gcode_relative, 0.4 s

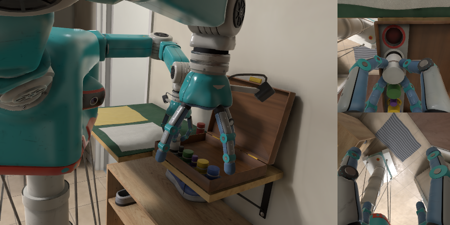R 342 -332 240, -1 -1 -100, -90 -43 1, 126, tips 0 -73 123, 72 0 123, 0 72 123, -72 0 123. L 383 120 79, -2 2 -100, 33 94 2, 29, tips 0 21 122, 21 0 122, 0 -21 122, -21 0 122. Base. Camera 226 -760 427, 14 95 -29, 99 -12 8

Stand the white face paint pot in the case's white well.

T2 G91 G1 X0.2 Y0.3 Z-8.8 A0.0 B0.0 C0.0 S13.9
